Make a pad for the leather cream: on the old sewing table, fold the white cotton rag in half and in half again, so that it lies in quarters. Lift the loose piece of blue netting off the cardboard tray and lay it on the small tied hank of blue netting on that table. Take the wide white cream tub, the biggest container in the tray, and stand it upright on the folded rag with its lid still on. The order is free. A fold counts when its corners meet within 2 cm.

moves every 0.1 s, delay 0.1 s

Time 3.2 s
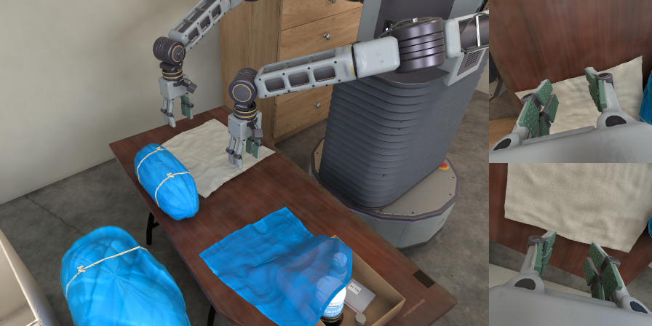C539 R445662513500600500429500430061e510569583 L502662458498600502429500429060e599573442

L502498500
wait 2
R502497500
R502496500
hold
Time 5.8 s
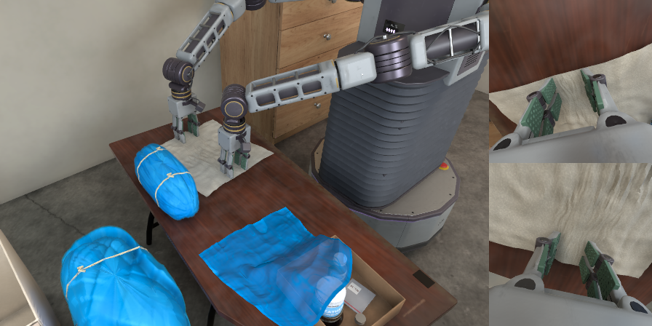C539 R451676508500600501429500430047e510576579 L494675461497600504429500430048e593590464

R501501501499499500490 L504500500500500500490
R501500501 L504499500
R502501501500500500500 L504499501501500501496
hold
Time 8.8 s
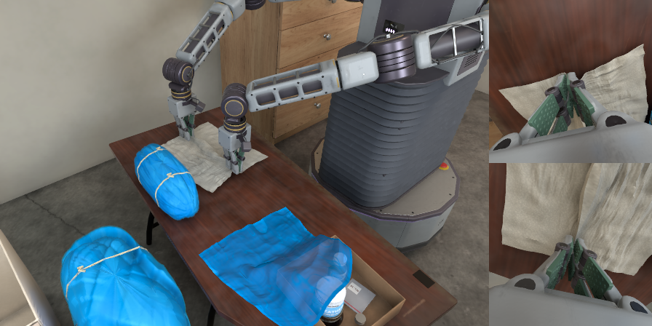C539 R451676508500600500429500429005e510575578 L494674461496600503428500430002e594588460

R502500501
R501500501500500500521
R501500501
hold
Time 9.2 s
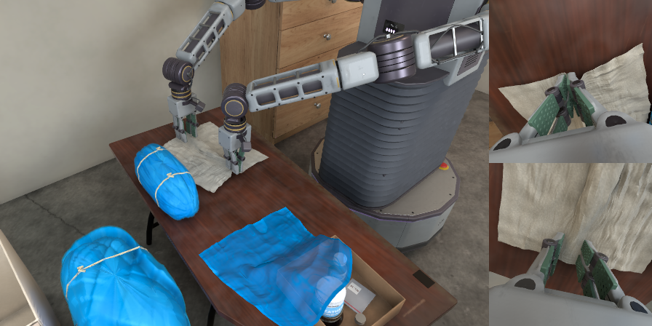C539 R451676508500600500429500429040e510575578 L494674461496600503428500430002e594588460

hold
R502500501500500500514
hold
R501501500500500500512
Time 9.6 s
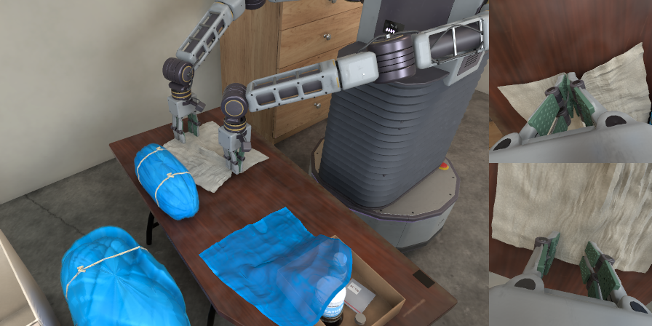C539 R451676508500600500429500429049e510575579 L494674462496600503428500430002e594588460

R501500500
hold
R501498500
R501495500
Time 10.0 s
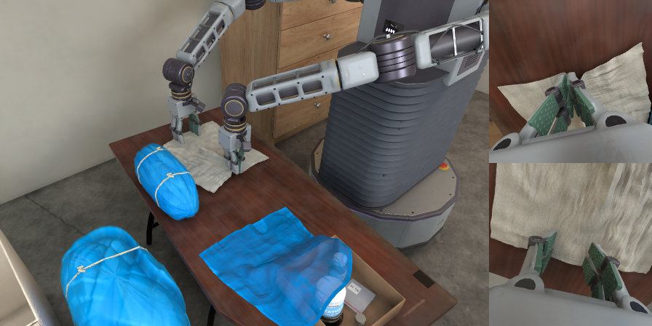C539 R451676508500600500429500429060e510575578 L494674462496600503428500430002e594588460

R501490500
R501486500
R501489500
R501494501
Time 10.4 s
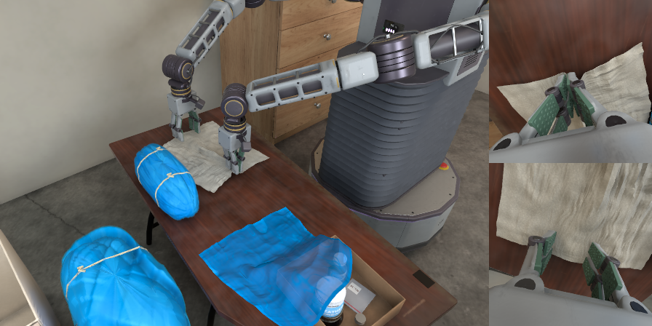C539 R451673508500600500429500429060e510574579 L494674461496600503428500430002e594588460

hold
R501498500
R501499499
R498501496
R495503493
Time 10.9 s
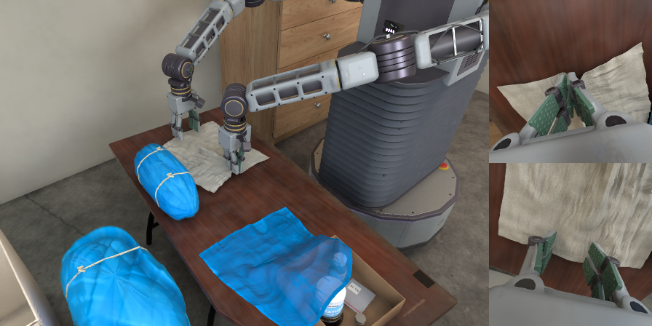C539 R451673508500600500429500429060e510573580 L494674461496600503428500430002e594588460

R497506494
R500507498
R501505500
R501503501500500501488
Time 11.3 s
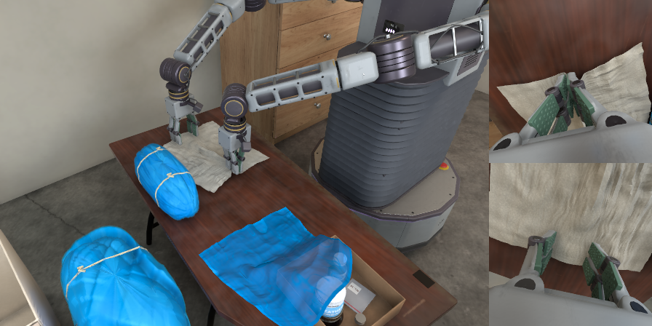C539 R450676506501600500429501429060e510576576 L494674461496600503428500430002e594588460

hold
R501500501500500500490
R501500500500500500490 L503498500
R502500501500500500490
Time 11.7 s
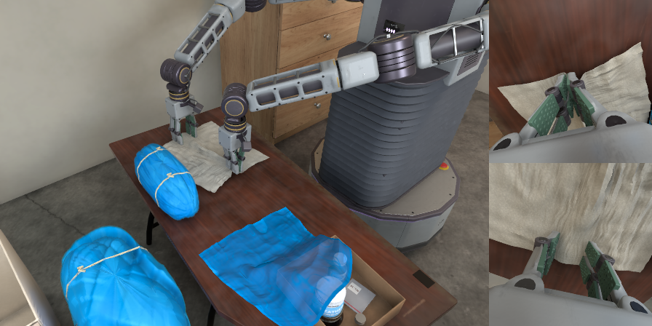C539 R450676506500600500429500429051e510576576 L494674461496600503428500430002e594588460

R502500501500500500490
R502501501500500500494
hold
R501501501500500500490
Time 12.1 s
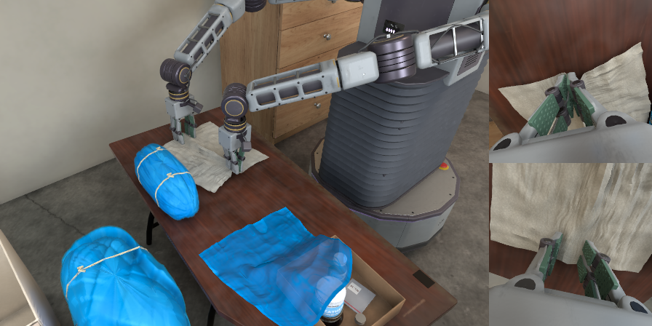C539 R450676506500600501429500430039e510576575 L494674461496600503428500430002e594588460

hold
hold
hold
R502501501500500500490
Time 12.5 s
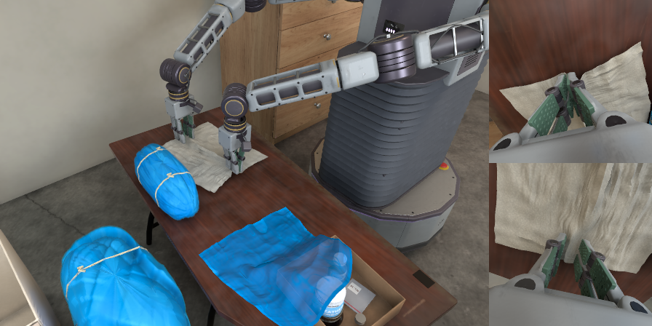C539 R450676506500600500429500430026e510576575 L494674462496600504428500430002e594588460

R502501501500500500490
R501501501500500500494
hold
hold
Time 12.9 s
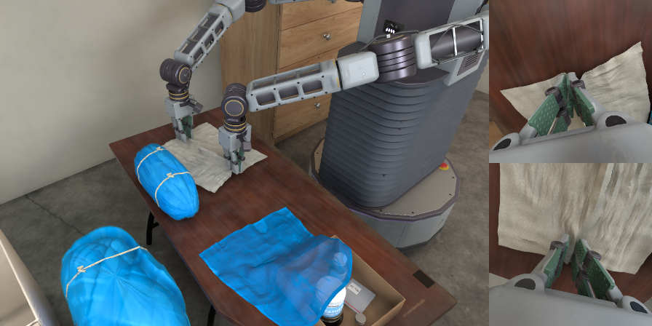C539 R450676506500600500429500429015e510576575 L494674462496600504428500430002e594588460

hold
R502501501500500500494
R502500501500500500494
hold
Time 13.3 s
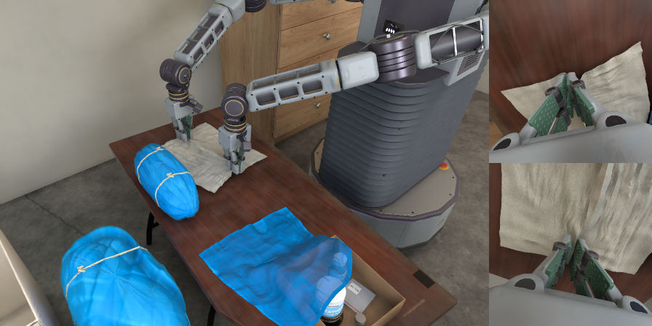C539 R450676506500600500429500429005e510576575 L494674462496600504428500430002e594588460

R501499501500500500495
hold
hold
R501500501500500501510
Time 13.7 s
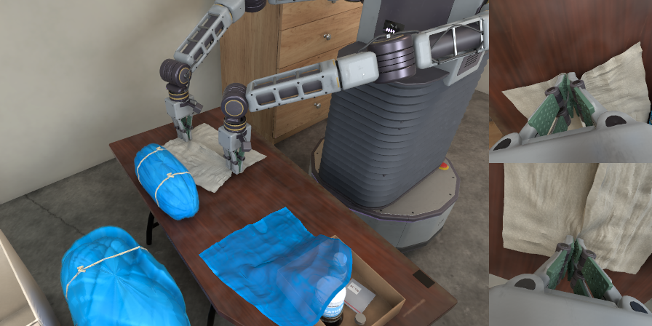C539 R450676506501600500429500429003e510576576 L494674462496600504428500430002e594588460

R501501501500500501523
R501500501
R502501501500501499524
R502501501
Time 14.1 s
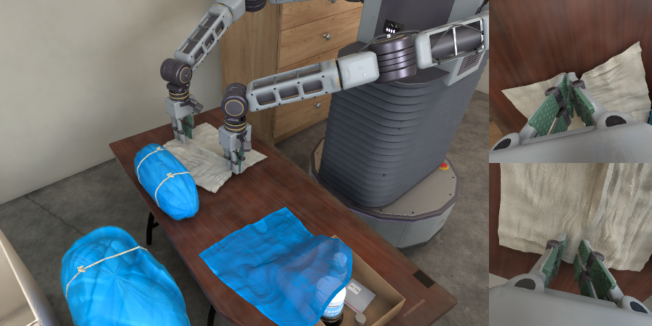C539 R450676506500600500429500429026e510576576 L494674461496600503428500430002e594588460

R502501501500500500500
hold
R502501501500500500514
hold
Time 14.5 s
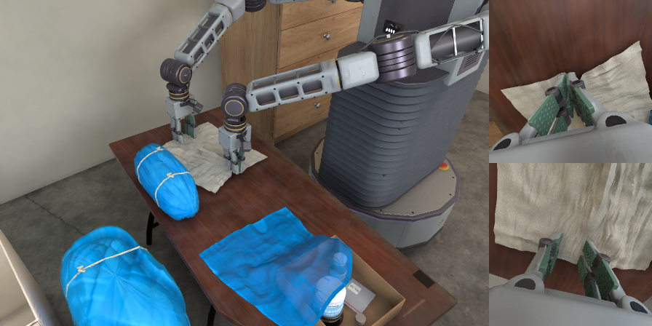C539 R450676506500600500429500430040e510576576 L494674461496600503428500430002e594588460

R501502501500500500516
hold
R502501500
R502501500
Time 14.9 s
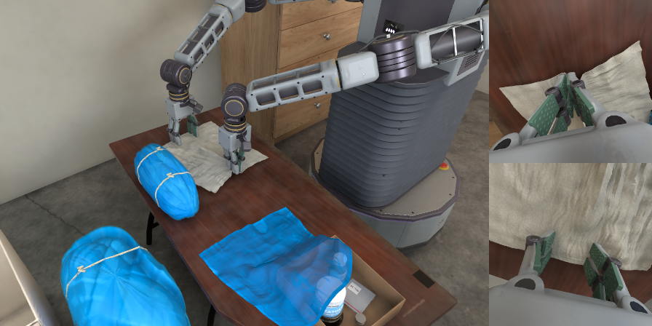C539 R450676506500600500429500430064e510576576 L494674461496600503428500430002e594588460

hold
hold
R502496501500500500497
R502491500500500500504
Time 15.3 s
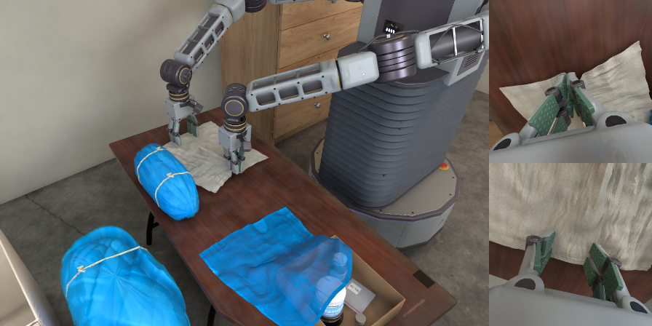C539 R450676506500600500429500430064e510576576 L494674461496600503428500430002e594588460

R500488497501498500500
R498487493501496499500
R496493489501495499500
R496500489501495500500
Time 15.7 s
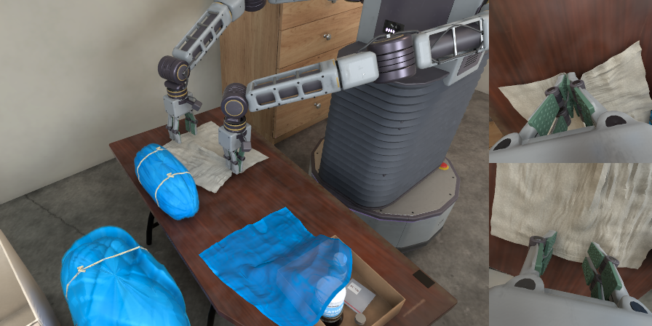C539 R449673504501600501431501427058e510575575 L494674461496600503428500430002e594588460

R498505493500496500500
R500506498
R501506500
R501505500
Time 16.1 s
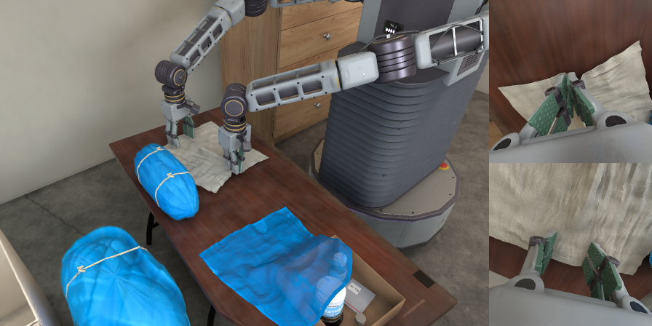C539 R448676502502600501435502424058e511578570 L494674461496600503428500430002e594588460

hold
hold
hold
R501501502501500500490
hold
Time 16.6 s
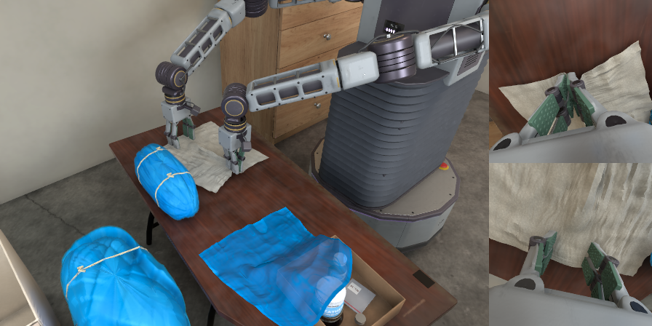C539 R448676502501600501435501424058e511579569 L494674461496600503428500430002e594588460

hold
R503502502501501499497
hold
R502502502
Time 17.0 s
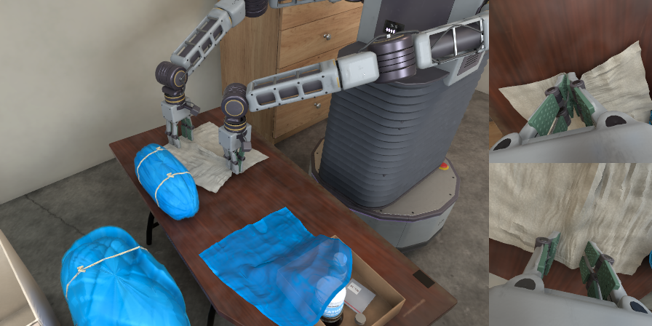C539 R447676501500600501435501424047e511579569 L494674461496600503428500430002e594588460

R502502502500500499490
hold
R503502502501500499497
hold
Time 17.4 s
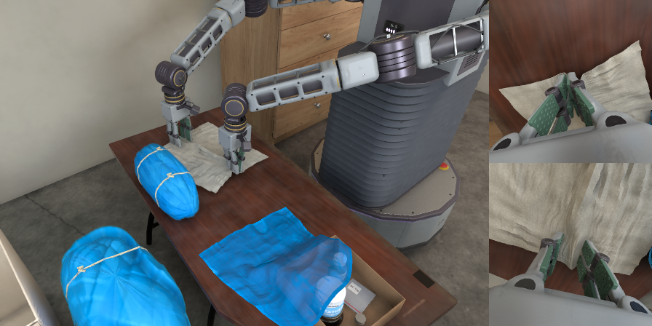C539 R447676501501600500434501424037e511579569 L494674462496600503428500430002e594588460

hold
R503502502501500500490
hold
R502502502500500499496
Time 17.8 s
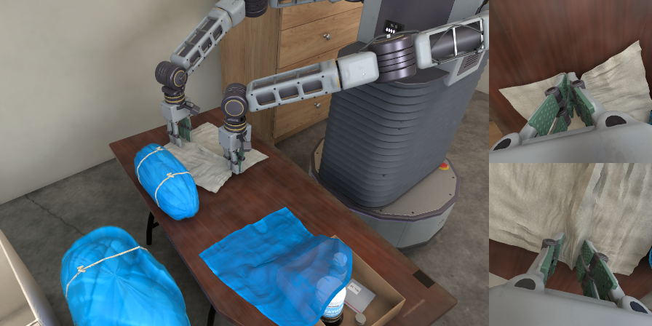C539 R447676501500600501435501424028e511578569 L494674461496600503428500430002e594588460

hold
hold
hold
R502502502501500500490
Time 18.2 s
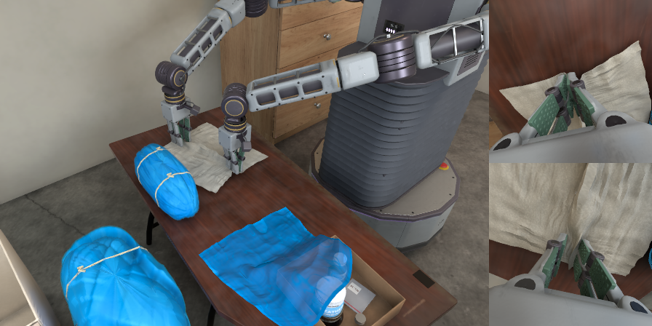C539 R447676501501600501435501424024e511579569 L494674461496600503428500430002e594588460

hold
hold
hold
R502501502500500499493
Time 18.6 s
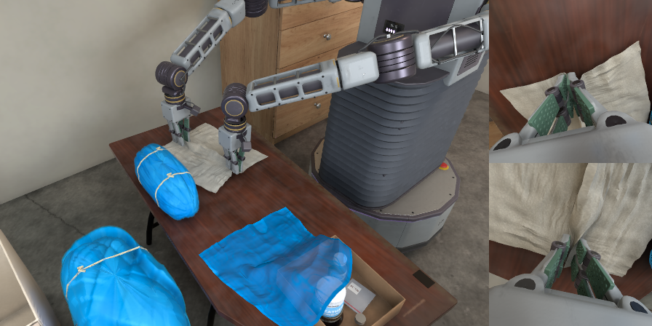C539 R447676501500600501435501424015e511579569 L494674461496600503428500430002e594588460

R502500502500500499493
R502499502
R502499502501500500495
hold
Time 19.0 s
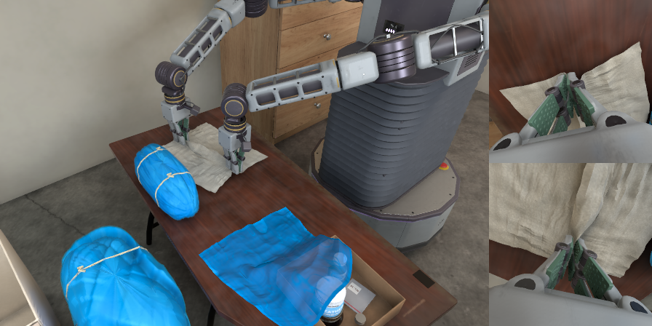C539 R448676502501600501435501424005e511579569 L494674461496600503428500430002e594588460

hold
hold
R501500500499502500509
R501501500499503501523
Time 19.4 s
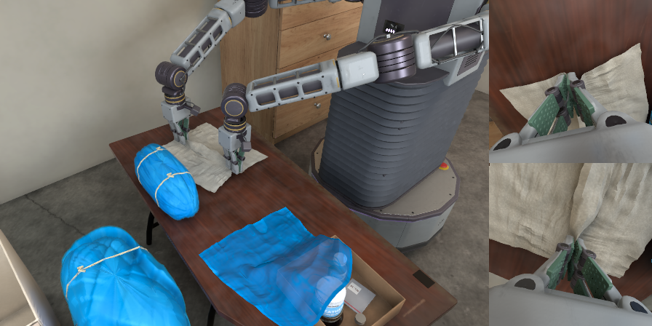C539 R448676502501600501435502424003e511579569 L494674461496600503428500430002e594588460

R502501501
R502501501500501500524
hold
hold
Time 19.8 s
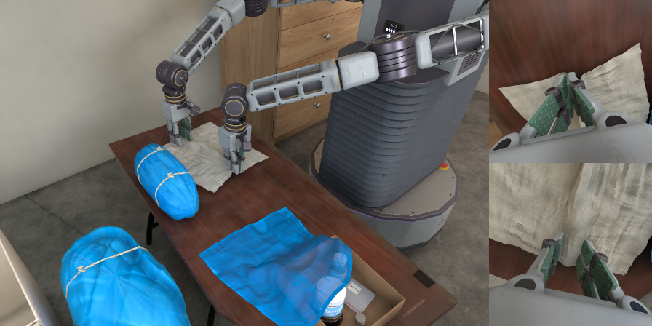C539 R448676502500600501433501426033e511578570 L494674461496600503428500430002e594588460

hold
R502501501500500500514
R502502501
R502502501500500500515
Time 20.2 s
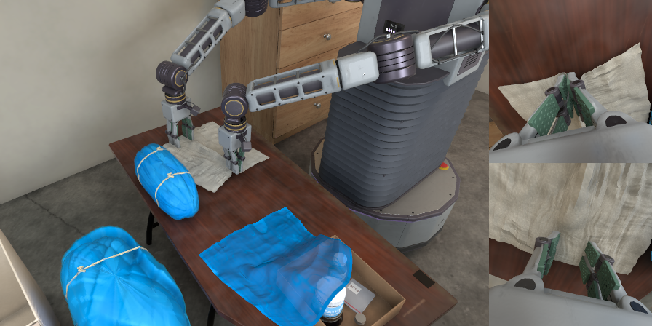C539 R448676502500600501432501426054e511578570 L494674461496600503428500430002e594588460

R502502500
hold
R502499500
R502495500
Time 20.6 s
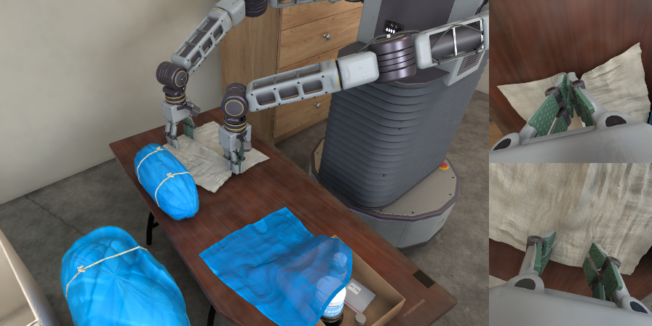C539 R448676502500600501432501426062e511579570 L494674461496600503428500430002e594588460

R503490501
R504486502500499500495
R506490505500499500496e499494504
R509497507e499495505
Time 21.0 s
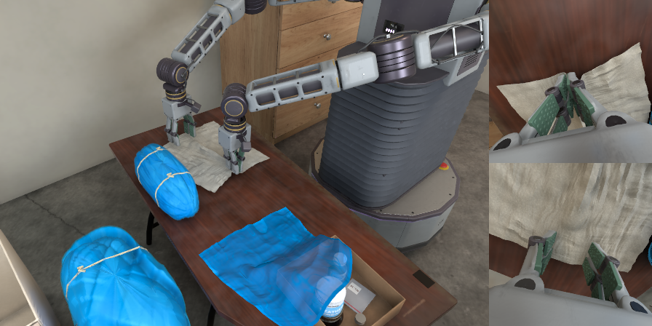C539 R449673503500600501433501426058e510577572 L494674461496600503428500430002e594588460

R507503506
R503506502
R501509501
R501507500500500500491
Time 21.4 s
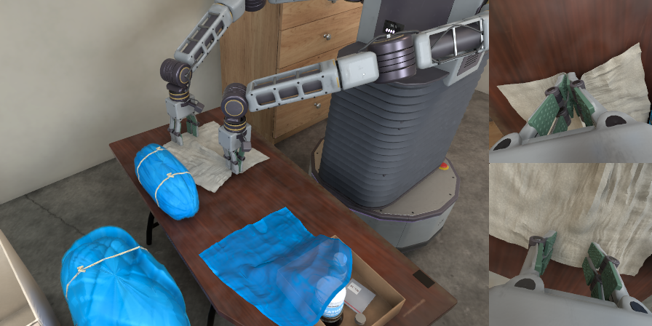C539 R450676505500600501433501426059e510575574 L494674461496600503428500430002e594588460

hold
R502502500500500500490
R501502501500500500490
R502502501
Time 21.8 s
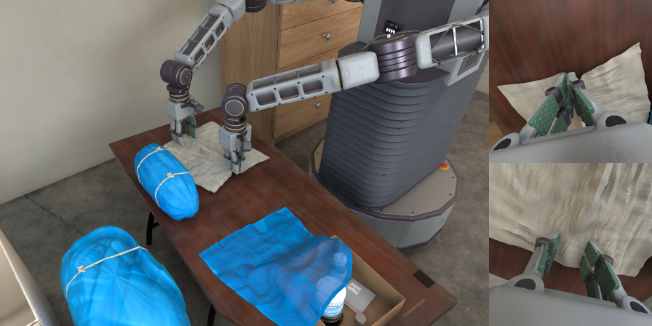C539 R450676504500600500433500426045e510576574 L494674461496600503428500430002e594588460

hold
R502503501500500499490
R502502501500500499490
hold
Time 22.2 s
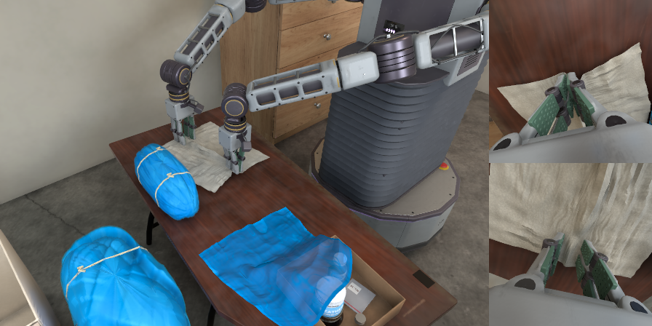C539 R450676504500600500433501426031e510576574 L494674462496600503428500430002e594588460

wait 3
R502503501500500500490
R502503501500500500490
R502503501500500499490
hold
